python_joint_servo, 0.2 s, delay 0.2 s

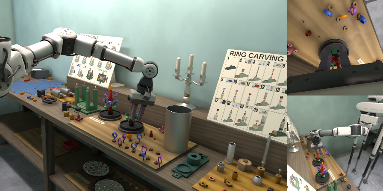R joints -24 106 108 86 73 86 -115, 765 -125 84, -11 18 -98, -83 53 19, 23. Torso joints 679. Camera -34 -705 461, 80 54 -27, 58 -81 7
arm.servo_j([-0.412, 1.842, 1.891, 1.506, 1.274, 1.496, -2.000])
arm.gripper.move(0.023)
torso.move(0.679)

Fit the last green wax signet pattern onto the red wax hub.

arm.servo_j([-0.401, 1.882, 1.920, 1.519, 1.341, 1.416, -2.461])
arm.gripper.move(0.022)
